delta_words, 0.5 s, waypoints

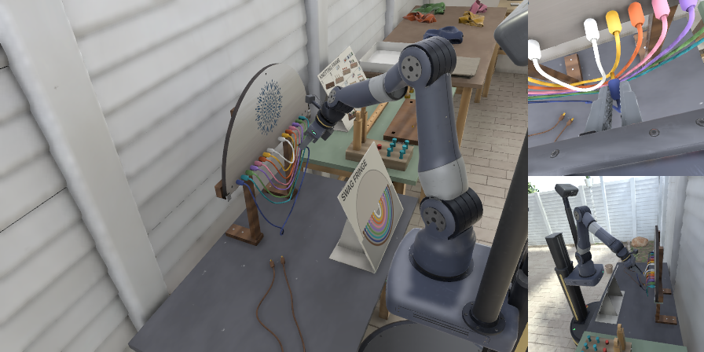R 63 717 1185, -52 81 28, 49 1 87, 13. Base. Camera 1040, -6 57 82, 99 10 0

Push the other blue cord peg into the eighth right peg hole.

R right 50 up 21 away 112 tipaway 0 close 13 B500500500
